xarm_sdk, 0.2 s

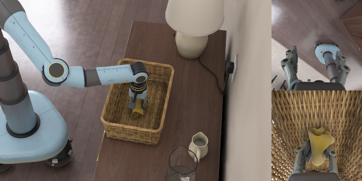R 352 -661 861, 0 0 -100, 67 -74 0, 23. L 501 242 924, 0 0 -100, 0 -100 0, 104. Camera -306 -1579 2373, 36 51 -78, 81 -58 -1
right.set_servo_cartesian([352.3, -660.5, 860.6, -179.9, 0.1, 41.9])
right.set_gripper_position(184)
left.set_servo_cartesian([501.3, 241.6, 923.7, 180.0, 0.0, 0.0])
left.set_gripper_position(850)

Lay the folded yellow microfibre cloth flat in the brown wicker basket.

right.set_servo_cartesian([352.2, -660.2, 859.1, -179.9, 0.0, 41.9])
right.set_gripper_position(503)
left.set_servo_cartesian([501.5, 241.4, 923.6, 180.0, 0.0, 0.0])
